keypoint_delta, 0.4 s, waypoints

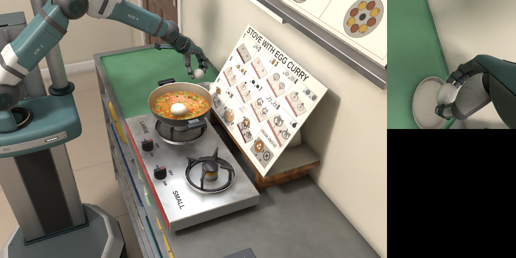R 18 791 1326, 22 96 -17, 62 0 78, 44, tips 15 16 124, 21 75 125, 4 75 126. Base. Camera 887, 0 63 77, 100 0 0

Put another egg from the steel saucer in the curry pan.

R394403426509500511491500487t501510498i499493499m500496499
